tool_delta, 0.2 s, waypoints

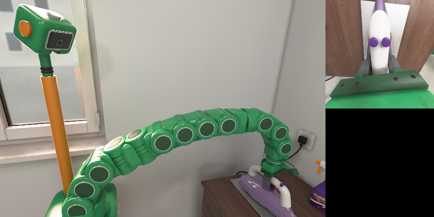R 491 575 666, 0 100 -1, -88 0 -47, 40. Camera 674, 0 29 96, 100 0 0

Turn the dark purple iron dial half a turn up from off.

R500500500500500501496
